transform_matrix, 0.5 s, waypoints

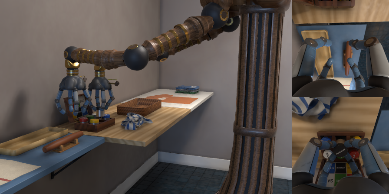R 733 170 119, -1 0 -100, 72 69 -1, 43, tips 0 -31 178, 31 0 177, 0 31 178, -31 0 177. L 751 423 147, 0 0 -100, -72 -69 0, 79, tips 0 50 179, 50 0 179, 0 -49 179, -49 0 178. Base. Camera -209 1913 494, 35 -92 -16, -93 -36 1
right matrix: -0.691 0.723 -0.011 0.733 0.723 0.691 -0.004 0.170 0.004 -0.011 -1.000 0.119; gripper: 0.043; thumb: 0.000 -0.031 0.178; index: 0.031 0.000 0.177; middle: 0.000 0.031 0.178; ring: -0.031 0.000 0.177
left matrix: 0.692 -0.722 0.000 0.751 -0.722 -0.692 -0.001 0.423 0.000 0.001 -1.000 0.147; gripper: 0.079; thumb: 0.000 0.050 0.179; index: 0.050 0.000 0.179; middle: 0.000 -0.049 0.179; ring: -0.049 0.000 0.178
base: 0.000 0.000 0.000

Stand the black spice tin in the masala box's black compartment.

right matrix: -0.693 0.721 0.007 0.733 0.721 0.693 0.002 0.174 -0.003 0.006 -1.000 0.101; gripper: 0.027; thumb: 0.000 -0.026 0.175; index: 0.024 0.000 0.174; middle: 0.000 0.022 0.174; ring: -0.024 0.000 0.174
left gripper: 0.080; middle: 0.000 -0.049 0.178; ring: -0.050 0.000 0.179
